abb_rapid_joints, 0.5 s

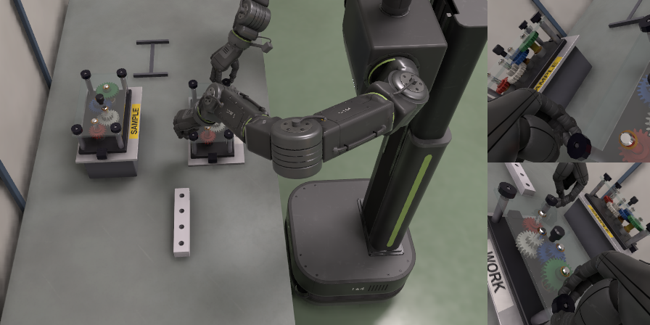R joints 106 46 -118 131 50 -53 72, 444 -85 95, 0 1 -100, 87 49 0, 17, tips 13 23 104, 19 53 105, 5 53 105, -9 36 47, -18 35 42. L joints 109 39 -122 111 59 -44 66, 542 101 95, 0 0 -100, -92 38 0, 0, tips 3 -55 91, 20 -49 105, 6 -46 104, -9 -36 47, -19 -35 43. Torso joints 711. Base. Camera 457 1000 1173, -3 -60 -80, -100 5 0
T_ROB_R: MoveAbsJ [106.1,45.8,-118.0,131.1,50.2,-52.6,72.3], vmax, fine, tool0;
T_ROB_R: g_MoveTo 16.8;
T_ROB_R: Set_thumb [12.7,23.4,104.2];
T_ROB_R: Set_index [18.7,52.6,104.9];
T_ROB_R: Set_middle [4.8,53.1,104.7];
T_ROB_R: Set_ring [-8.8,35.7,46.8];
T_ROB_R: Set_little [-18.4,35.3,42.3];
T_ROB_L: MoveAbsJ [109.0,38.9,-122.5,111.0,59.4,-44.0,66.5], vmax, fine, tool0;
T_ROB_L: g_MoveTo 0.0;
T_ROB_L: Set_thumb [2.8,-54.9,91.4];
T_ROB_L: Set_index [19.9,-48.5,105.2];
T_ROB_L: Set_middle [6.0,-46.2,103.9];
T_ROB_L: Set_ring [-8.6,-36.0,47.2];
T_ROB_L: Set_little [-18.5,-35.5,42.8];
Set_torso [710.7];
Set_base [0.0,0.0,0.0];

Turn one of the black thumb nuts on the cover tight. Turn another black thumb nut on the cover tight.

T_ROB_R: MoveAbsJ [105.2,45.1,-116.7,132.3,48.3,-58.0,79.5], vmax, fine, tool0;
T_ROB_R: g_MoveTo 0.0;
T_ROB_R: Set_thumb [18.6,61.7,87.7];
T_ROB_R: Set_index [16.0,27.4,93.8];
T_ROB_R: Set_middle [3.5,28.9,92.3];
T_ROB_R: Set_ring [-9.0,35.9,46.6];
T_ROB_R: Set_little [-18.1,35.3,42.2];
T_ROB_L: MoveAbsJ [109.3,39.5,-122.8,111.9,60.6,-42.7,63.8], vmax, fine, tool0;
T_ROB_L: g_MoveTo 39.1;
T_ROB_L: Set_thumb [11.5,-10.5,104.4];
T_ROB_L: Set_index [19.9,-64.1,105.4];
T_ROB_L: Set_middle [4.9,-64.0,105.4];
T_ROB_L: Set_ring [-8.5,-34.0,54.7];
T_ROB_L: Set_little [-17.7,-33.1,49.5];
Set_base [-0.2,0.1,0.1];
